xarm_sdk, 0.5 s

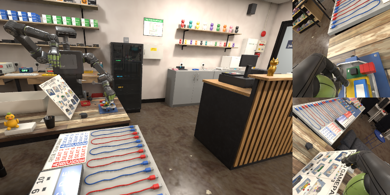R 425 -42 1106, 0 0 -100, 100 0 0, 96, tips 15 -12 123, 21 106 124, 4 106 125, -13 107 122, -28 104 102. L 598 315 802, -1 0 -100, -94 -33 1, 0, tips 10 -54 115, 18 -52 121, 6 -44 70, -10 -40 61, -21 -40 55. Base. Camera 1747 135 1244, -86 40 -32, 41 91 4
right.set_servo_cartesian([425.4, -42.5, 1105.9, -179.8, 0.2, 90.0])
right.set_gripper_position(850)
right.move_thumb(15.0, -12.0, 123.1)
right.move_index(21.1, 105.6, 124.2)
right.move_middle(4.0, 106.3, 125.3)
right.move_ring(-12.5, 106.7, 121.6)
right.move_little(-28.1, 104.4, 102.2)
left.set_servo_cartesian([598.2, 315.3, 802.2, 179.6, 0.4, -70.7])
left.set_gripper_position(0)
left.move_thumb(9.9, -54.1, 115.3)
left.move_index(17.6, -52.1, 121.2)
left.move_middle(6.2, -43.9, 69.6)
left.move_ring(-9.9, -40.4, 61.3)
left.move_little(-21.0, -40.0, 55.4)
base.move(0.0, 0.0, 0.0)

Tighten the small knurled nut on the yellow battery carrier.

right.set_servo_cartesian([423.9, -44.5, 1106.6, -179.9, 0.1, 90.0])
left.set_servo_cartesian([598.6, 307.0, 803.5, 179.3, 0.2, -124.7])
left.set_gripper_position(59)
left.move_thumb(15.5, -28.8, 124.5)
left.move_index(14.9, -64.7, 125.9)
left.move_middle(6.2, -44.1, 71.3)
left.move_ring(-9.9, -40.4, 63.8)
left.move_little(-21.2, -39.8, 57.1)
base.move(0.1, -0.2, -0.1)
